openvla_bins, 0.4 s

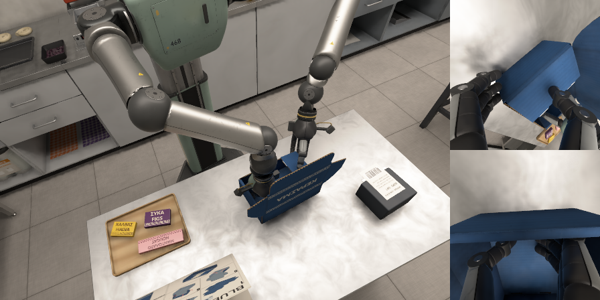R 130 169 919, 10 61 79, -46 -67 58, 29, tips 0 -23 144, 23 24 146, 0 24 146, -23 24 146. L 261 30 932, -3 90 43, -20 41 -89, 79, tips 0 50 145, 23 -47 147, 0 -47 147, -23 -48 146. Base. Camera 867, -11 -59 -80

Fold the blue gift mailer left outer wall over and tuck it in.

128 128 128 128 128 128 65 128 128 128 128 128 128 128 128 128 128 128 128 125 136 133 164 156 99 159 128 127 129 128 128 128 128 128 128 128 128 128 128 128 128
